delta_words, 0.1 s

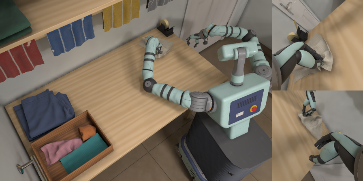R 413 1154 1178, 0 100 0, -84 0 55, 32, tips 12 17 104, 18 62 105, 3 62 105. L 177 1219 1161, 0 100 -1, -52 0 -86, 0, tips 13 -31 105, 18 -40 105, 5 -42 105. Base. Camera 2052, 1 83 56, 100 -2 0

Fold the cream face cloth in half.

R left 5 down 3 away 4 ccw 2 open 1t500500500i500500500m500500500 L right 3 near 5 tipaway 0t505467481i497522487m499511494 B500500500
